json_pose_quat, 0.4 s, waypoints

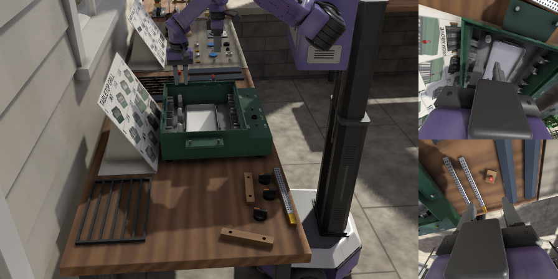R 417 -247 194, 0 0 -100, 0 -100 0, 60. L 542 48 166, 0 0 -100, -98 -19 0, 25. Base. Camera 329 1482 814, 7 -84 -53, -100 -6 -2
{"right": {"position": [0.417, -0.247, 0.194], "rotation": [0.001, -1.000, 0.000, 0.000], "gripper": 0.060}, "left": {"position": [0.542, 0.048, 0.166], "rotation": [0.002, -0.771, 0.637, 0.001], "gripper": 0.025}, "base": [0.000, 0.000, 0.000]}

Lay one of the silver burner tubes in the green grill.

{"right": {"position": [0.415, -0.245, 0.195], "rotation": [0.000, -1.000, 0.000, 0.000]}, "left": {"position": [0.540, 0.052, 0.168], "rotation": [0.002, -0.771, 0.637, -0.003]}, "base": [-0.041, -0.004, 0.202]}
